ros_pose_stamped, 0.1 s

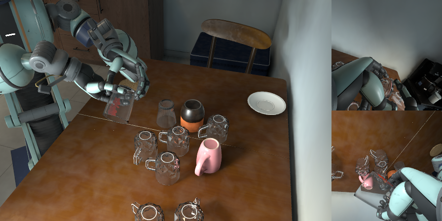R 658 234 270, 67 73 -10, -43 28 -86, 53, tips 16 14 124, 21 82 125, 5 81 125, -12 76 122. L 656 237 282, 71 -51 -49, -57 -82 3, 63, tips 14 -6 124, 21 -83 126, 3 -84 126, -13 -79 122. Camera 1248 49 731, -68 36 -65, 47 88 -1
right_pose: {position: {x: 0.6577, y: 0.2340, z: 0.2704}, orientation: {x: -0.597, y: 0.439, z: -0.073, w: 0.667}}
right_gripper: {position: 0.0532}
right_thumb: {thumb_x: 0.0156, thumb_y: 0.0136, thumb_z: 0.1244}
right_index: {index_x: 0.0214, index_y: 0.0821, index_z: 0.1252}
right_middle: {middle_x: 0.0045, middle_y: 0.0814, middle_z: 0.1248}
right_ring: {ring_x: -0.0123, ring_y: 0.0761, ring_z: 0.1217}
left_pose: {position: {x: 0.6563, y: 0.2368, z: 0.2823}, orientation: {x: 0.826, y: -0.251, z: 0.478, w: 0.161}}
left_gripper: {position: 0.0628}
left_thumb: {thumb_x: 0.0138, thumb_y: -0.0056, thumb_z: 0.1245}
left_index: {index_x: 0.0209, index_y: -0.0827, index_z: 0.1256}
left_middle: {middle_x: 0.0034, middle_y: -0.0839, middle_z: 0.1258}
left_ring: {ring_x: -0.0131, ring_y: -0.0786, ring_z: 0.1217}

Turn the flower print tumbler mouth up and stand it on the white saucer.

right_pose: {position: {x: 0.6579, y: 0.2338, z: 0.2714}, orientation: {x: -0.597, y: 0.439, z: -0.074, w: 0.668}}
right_gripper: {position: 0.0379}
right_thumb: {thumb_x: 0.0176, thumb_y: 0.0476, thumb_z: 0.1154}
right_index: {index_x: 0.0204, index_y: 0.0591, index_z: 0.1212}
right_middle: {middle_x: 0.0047, middle_y: 0.0711, middle_z: 0.1228}
right_ring: {ring_x: -0.0124, ring_y: 0.0759, ring_z: 0.1217}
left_pose: {position: {x: 0.6560, y: 0.2369, z: 0.2818}, orientation: {x: 0.826, y: -0.251, z: 0.478, w: 0.161}}
left_gripper: {position: 0.0658}
left_thumb: {thumb_x: 0.0148, thumb_y: -0.0066, thumb_z: 0.1245}
left_index: {index_x: 0.0209, index_y: -0.0868, index_z: 0.1256}
left_middle: {middle_x: 0.0034, middle_y: -0.0864, middle_z: 0.1258}
left_ring: {ring_x: -0.0122, ring_y: -0.0873, ring_z: 0.1216}
